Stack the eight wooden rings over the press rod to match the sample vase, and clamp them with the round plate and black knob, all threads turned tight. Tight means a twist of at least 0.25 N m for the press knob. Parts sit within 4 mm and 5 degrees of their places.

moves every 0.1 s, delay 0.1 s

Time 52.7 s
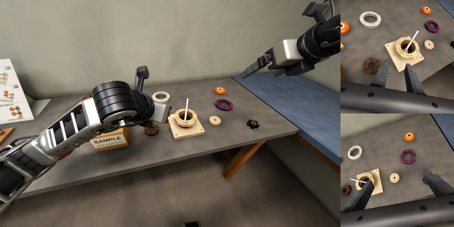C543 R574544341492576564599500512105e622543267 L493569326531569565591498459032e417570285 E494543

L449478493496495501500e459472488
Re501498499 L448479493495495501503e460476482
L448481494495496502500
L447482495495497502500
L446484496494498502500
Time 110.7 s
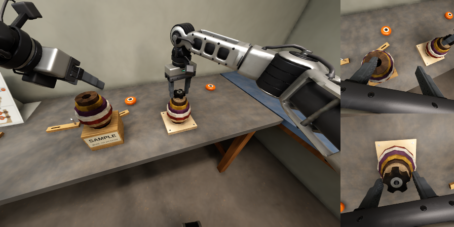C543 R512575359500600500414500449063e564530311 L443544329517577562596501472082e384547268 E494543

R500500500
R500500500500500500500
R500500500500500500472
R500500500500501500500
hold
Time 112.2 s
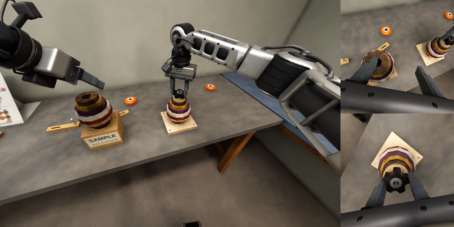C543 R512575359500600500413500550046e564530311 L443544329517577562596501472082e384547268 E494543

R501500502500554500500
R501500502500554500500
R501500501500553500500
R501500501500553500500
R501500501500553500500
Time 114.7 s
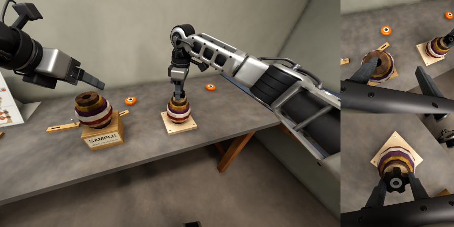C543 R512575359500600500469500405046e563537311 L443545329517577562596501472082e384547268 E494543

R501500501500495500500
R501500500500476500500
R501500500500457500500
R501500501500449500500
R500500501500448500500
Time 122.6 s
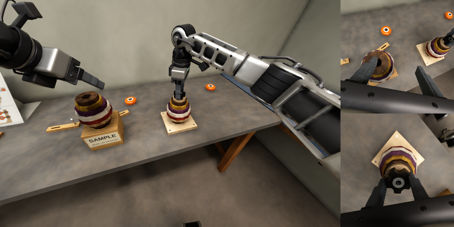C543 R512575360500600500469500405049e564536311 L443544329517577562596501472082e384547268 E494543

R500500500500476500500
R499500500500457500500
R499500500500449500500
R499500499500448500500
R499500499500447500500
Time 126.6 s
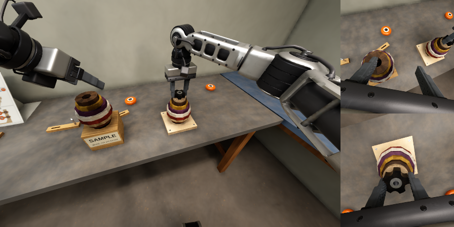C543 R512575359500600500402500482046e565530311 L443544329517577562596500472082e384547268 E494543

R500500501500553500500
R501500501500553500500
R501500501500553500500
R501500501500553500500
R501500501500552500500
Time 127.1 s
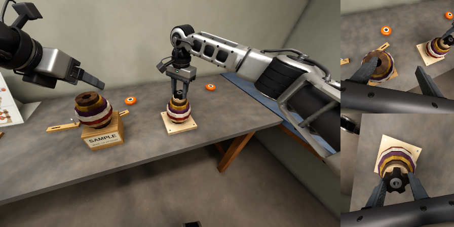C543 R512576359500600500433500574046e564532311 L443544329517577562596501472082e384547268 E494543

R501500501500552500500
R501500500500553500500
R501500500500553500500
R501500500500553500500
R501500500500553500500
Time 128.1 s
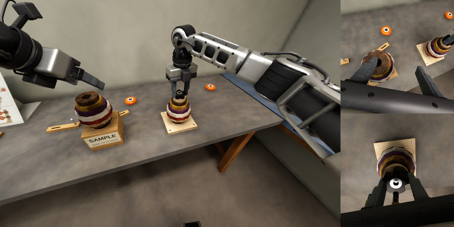C543 R513576359500600500596500529046e565534311 L443544329517577562596501472082e384547268 E494543

R500500499500553500500
R500500499500553500500
R500500499500553500500
R499500500500553500500
R499500500500553500500
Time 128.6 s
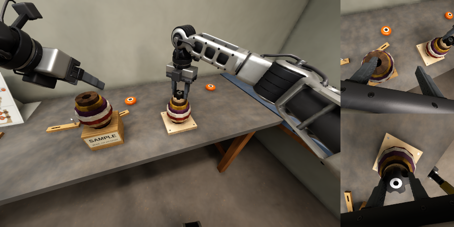C543 R513576359500600500576500435046e565535311 L443544329517577562596500472082e384547268 E494543

R499500500500553500500
R499500500500553500500
R499500500500553500500
R499500500500549500500
R500500500500530500500
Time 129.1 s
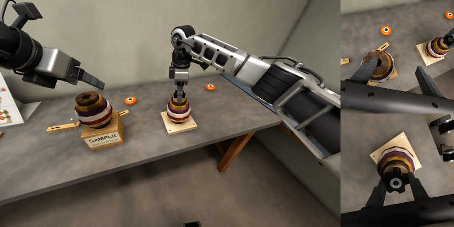C543 R512576358500600500486500401046e564536311 L443544329517577562596501472082e384547268 E494543

R500500500500510500500
hold
hold
R500500500500500500517
R500500500500495500500
R501500500500476500500
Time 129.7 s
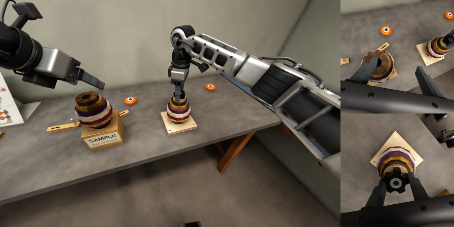C543 R512576358500600500469500405051e564536311 L443544329517577562596501472082e384547268 E494543

R501500501500457500500
R501500501500449500500
R500500500500448500500
R501500500500448500500
R501500501500447500500
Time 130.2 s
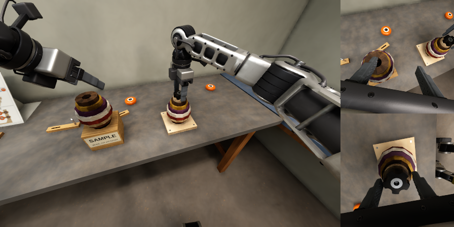C543 R512576359500600500542500409063e564535311 L443544329517577562596501472082e384547268 E494543

R500500501500447500500
R499500500500447500500
R499499500500447500500
R500499501500447500500
R500500501500448500500
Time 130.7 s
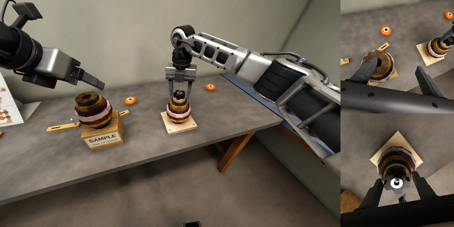C543 R512576359500600500599500487063e564533311 L443544329517577562596501472082e384547268 E494543

R500501500500448501500
R499500500500447501500
R500500500500447500500
R500500500500447500500
R500500500500447500500
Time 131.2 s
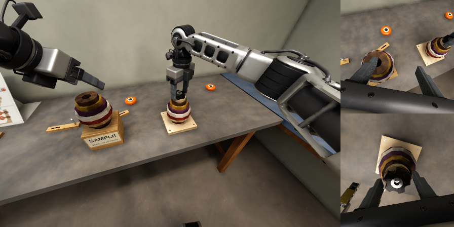C543 R512576359500600500564500577063e564532311 L443544329517577562596501472082e384547268 E494543

R500500500500448500500
R500500499500448500500
R500500499500447500500
R501500500500447500500
R501500500500447500500
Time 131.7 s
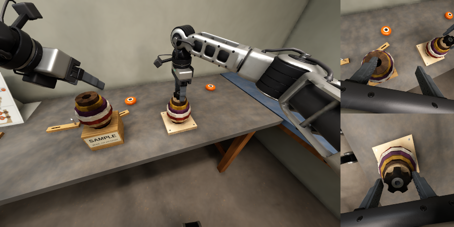C543 R512576359500600500469500595063e565532311 L443544329517577562596501472082e384547268 E494543

R500500500500447500500
R500500501500447500500
R501500501500448500500
R501500500500448500500
R501500501500447500500
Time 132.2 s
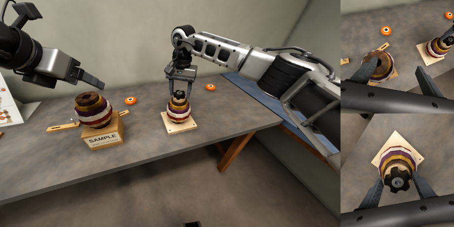C543 R513576359500600500403500524063e565531311 L443544329517577562596501472082e384547268 E494543

R500500501500447500500
R499500501500451500500
R500500501500470500500
R500500500500490500500
hold
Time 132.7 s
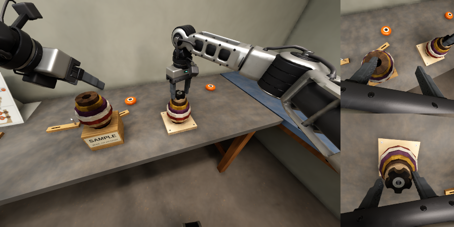C543 R513576359500600500418500442063e565530311 L443544329517577562596501472082e384547268 E494543

hold
R500500500500501500472
hold
R501500501500501499500
R501500500500505500500
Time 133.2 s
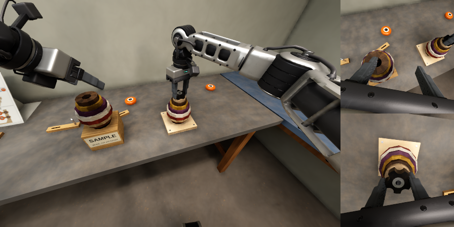C543 R513576359499600500419500442046e565530311 L443544329517577562596501472082e384547268 E494543

R501500500500524500500
R501500500500543500500
R500500499500551500500e499505501
R500500499500552500500
R500500499500553500500
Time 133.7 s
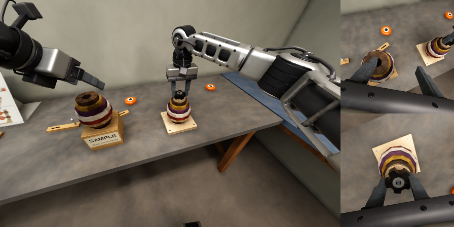C543 R513576359500600500400500492046e566531311 L443544329517577562596501472082e384547268 E494543

R500500499500553500500
R500500499500553500500
R500500499500553500500
R499500500500553500500
R499500500500553500500
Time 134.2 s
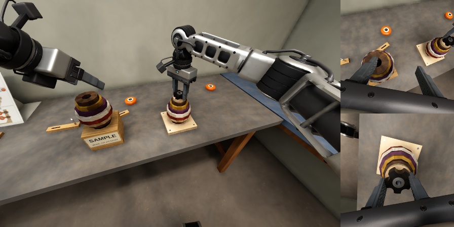C543 R513576359500600500440500580046e566532311 L443544329517577562596500472082e384547268 E494543

R499500500500553500500
R499500500500552500500
R499500500500552500500
R499500501500553500500
R499500501500553500500
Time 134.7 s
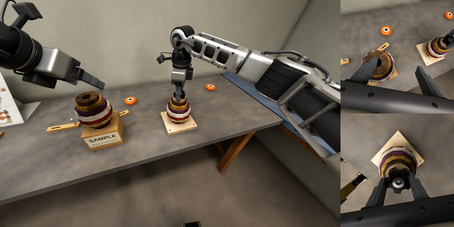C543 R512576358500600500535500594046e565533311 L443544329517577562596501472082e384547268 E494543

R499500501500553500500
R500500501500553500500
R500500501500553500500
R500500502500553500500
R500500502500552500500
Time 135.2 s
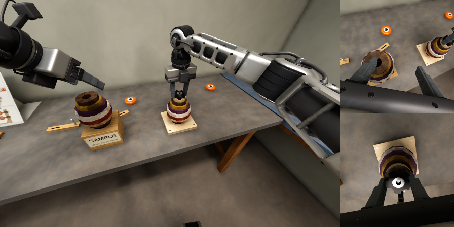C543 R512576359500600500598500520046e564534311 L443544329517577562596500472082e384547268 E494543

R500500502500552500500
R501500501500553500500
R501500501500553500500
R501500501500553500500
R501500501500553500500
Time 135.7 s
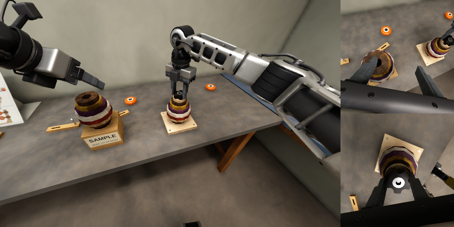C543 R512576359500600500570500428046e563535311 L443544329517577562596500472082e384547268 E494543

R501500501500553500500
R501500501500554500500
R501500500500550500500
R501500500500532500500
Re499504500
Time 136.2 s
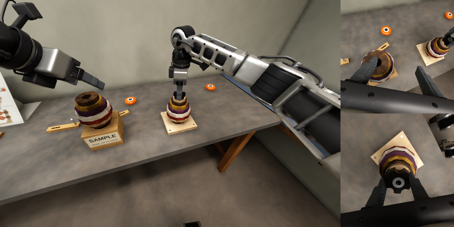C543 R512576360500600500480500402046e563536311 L443544329517577562596501472082e384547268 E494543

hold
hold
hold
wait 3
R500500500500502500535
hold
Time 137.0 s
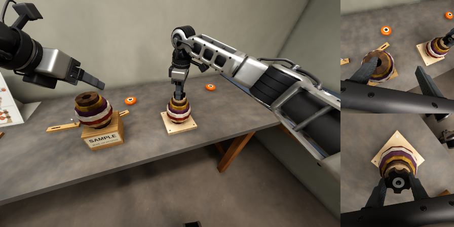C543 R512576360500600500471500404046e563537311 L443545329517577562596501472082e384547268 E494543

hold
R500500500
R500499500500500500504
R500488500
R501475501500500500509
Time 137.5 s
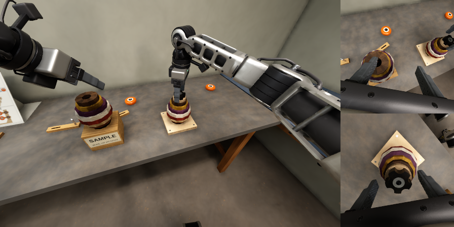C543 R512576360500600500470500405085e563537311 L443545329517577562596501472082e384547268 E494543

R509467505
R519467510500500500507e505474499
R530475516
R538484520500500500506
R541491522
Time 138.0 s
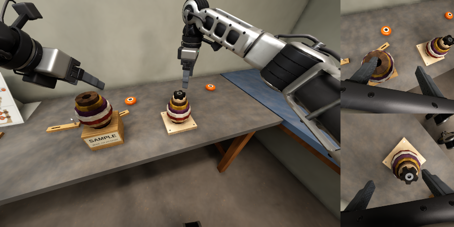C543 R523560365499600500469500405107e565526311 L443544329517577562596501472082e384547268 E494543

R540495522500500499504
R534496518
R525497513
R515498508
hold
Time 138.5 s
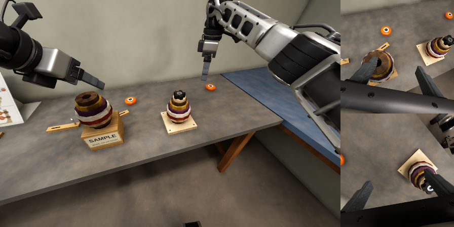C543 R541558374500600499469499405110e567522310 L443544329517577562596501472082e384547268 E494543

hold
hold
hold
hold
hold
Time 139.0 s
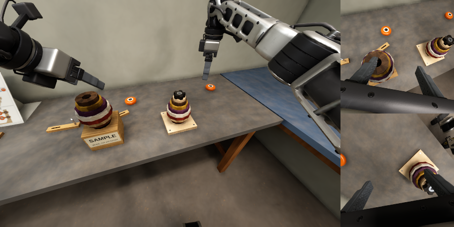C543 R541557374500600500470500405110e566522310 L443544329517577562596501472082e384547268 E494543

hold
hold
hold
hold
hold
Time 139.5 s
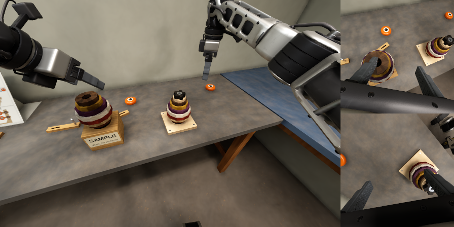C543 R541557374500600500470500405110e566522310 L443544329517577562596501472082e384547268 E494543

done
